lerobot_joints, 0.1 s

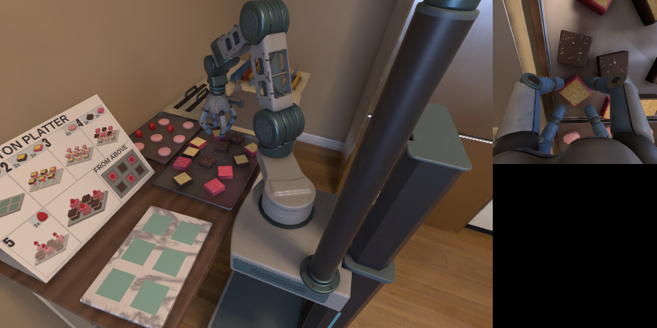R joints 60 -28 14 121 0 44 -75, 420 -315 43, 0 0 -100, 73 69 0, 59, tips 0 -39 157, 39 0 158, 0 39 158, -39 0 158. Torso joints 578. Base. Camera 19 500 645, 24 -72 -66, -93 -36 5
{"j1.pos": 59.5, "j2.pos": -27.6, "j3.pos": 14.3, "j4.pos": 121.4, "j5.pos": 0.0, "j6.pos": 44.4, "j7.pos": -75.2, "grip.pos": 37, "thumb_x.pos": 0.0, "thumb_y.pos": -39.2, "thumb_z.pos": 157.4, "index_x.pos": 39.5, "index_y.pos": 0.0, "index_z.pos": 157.6, "middle_x.pos": 0.0, "middle_y.pos": 39.3, "middle_z.pos": 157.6, "ring_x.pos": -39.4, "ring_y.pos": 0.0, "ring_z.pos": 157.6, "t1.pos": 577.6, "forward.pos": 0.0, "left.pos": 0.0, "turn_left.pos": 0.0}

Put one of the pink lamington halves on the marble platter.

{"j1.pos": 59.4, "j2.pos": -27.5, "j3.pos": 16.4, "j4.pos": 122.2, "j5.pos": 0.0, "j6.pos": 41.4, "j7.pos": -75.1, "grip.pos": 33, "thumb_x.pos": 0.0, "thumb_y.pos": -34.2, "thumb_z.pos": 157.4, "index_x.pos": 34.5, "index_y.pos": 0.0, "index_z.pos": 157.6, "middle_x.pos": 0.0, "middle_y.pos": 34.3, "middle_z.pos": 157.6, "ring_x.pos": -34.4, "ring_y.pos": 0.0, "ring_z.pos": 157.6, "t1.pos": 577.7, "forward.pos": 0.1, "left.pos": 0.0, "turn_left.pos": 0.0}
